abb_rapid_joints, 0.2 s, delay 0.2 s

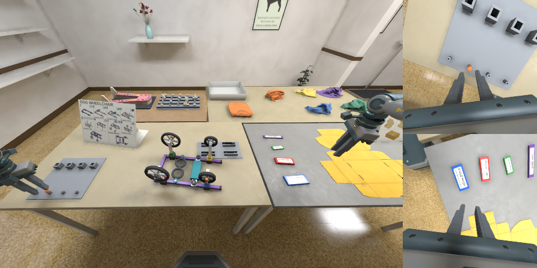R joints 111 73 -123 80 -82 79 -64, 553 -650 210, 0 0 -100, 93 -37 0, 27. L joints 62 83 -87 66 -82 67 -166, 433 786 67, -1 -1 -100, 54 -84 1, 30. Torso joints 806. Base. Head 0 43. Camera 137 1 711, 73 0 -68, 0 -100 0
T_ROB_R: MoveAbsJ [110.8,73.1,-122.7,79.6,-81.7,78.5,-64.3], vmax, fine, tool0;
T_ROB_R: g_MoveTo 27.4;
T_ROB_L: MoveAbsJ [62.5,82.9,-86.9,66.3,-82.4,66.9,-165.6], vmax, fine, tool0;
T_ROB_L: g_MoveTo 30.4;
Set_torso [806.0];
Set_base [0.0,0.0,0.0];
Set_head [-0.1,42.8];

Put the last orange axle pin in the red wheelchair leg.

T_ROB_R: MoveAbsJ [110.8,73.2,-122.7,79.7,-81.7,78.6,-64.2], vmax, fine, tool0;
T_ROB_L: MoveAbsJ [59.1,80.3,-87.9,62.7,-80.7,62.5,-167.0], vmax, fine, tool0;
Set_base [0.0,0.2,0.0];
